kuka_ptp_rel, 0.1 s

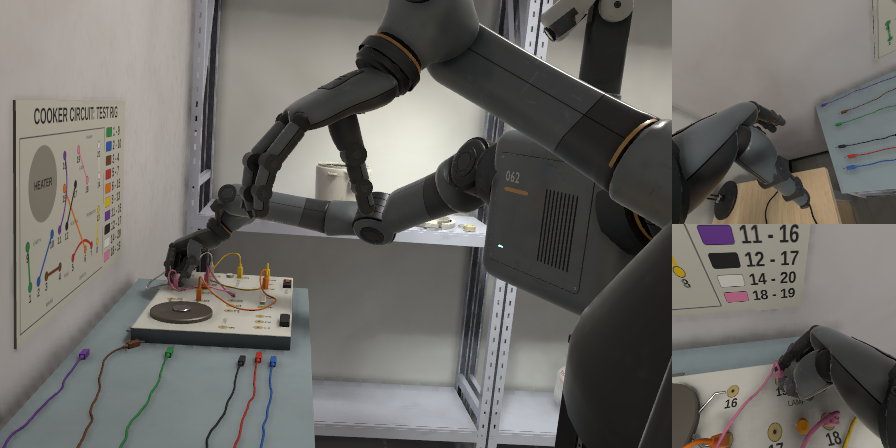R joints 16 57 19 50 69 -59 13, 534 -705 52, 32 47 -83, 71 -69 -12, 0, tips 11 39 122, 24 55 124, 6 45 63, -14 42 57. L joints 63 71 -31 124 71 -97 60, 544 186 373, 0 0 -100, -100 0 0, 96, tips 17 13 122, 29 -106 123, 6 -107 125, -18 -107 121. Torso joints 690. Base. Camera 768 811 468, -37 -91 -17, -93 36 8

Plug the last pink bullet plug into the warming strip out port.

R: PTP_REL {A1 -0.51, A2 0.06, A3 0.23, A4 0.88, A5 -0.08, A6 -0.21, A7 0.54}
L: PTP_REL {A1 -0.10, A2 0.12, A3 0.13, A4 0.11, A5 0.08, A6 0.02, A7 0.01}
